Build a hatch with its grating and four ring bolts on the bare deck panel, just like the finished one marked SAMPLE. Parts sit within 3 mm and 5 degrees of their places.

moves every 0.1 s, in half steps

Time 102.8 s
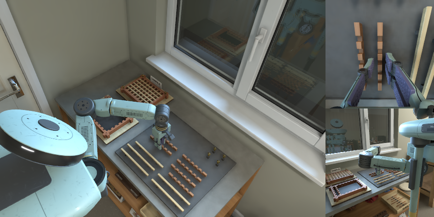C549 R509806453500600500427500432027e418744456

hold
hold
hold
hold
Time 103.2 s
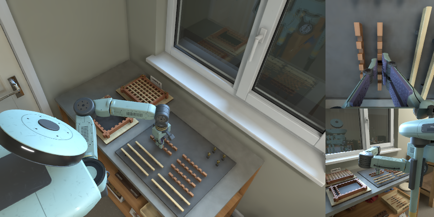C549 R509806453500600500427500432010e418744456

hold
hold
R500492500
R500476500
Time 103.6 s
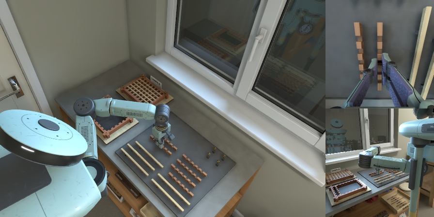C549 R509805453500600500427500432009e418744455

R493454504500498500500
R481432512500494500500
R463430525500484500500
R446450537499472501500
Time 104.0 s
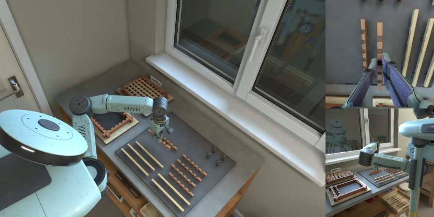C549 R505793455501600500431501428009e414738453

R435472543499464501500
R431486544499462501500
R429492546499462501500
R431498547500464503500
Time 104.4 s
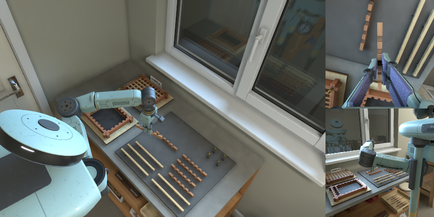C549 R491789465500600499452500412009e402736448

R431500547501462501500
R431500544501462501500
R429500546499462501500
R431500547499462501500
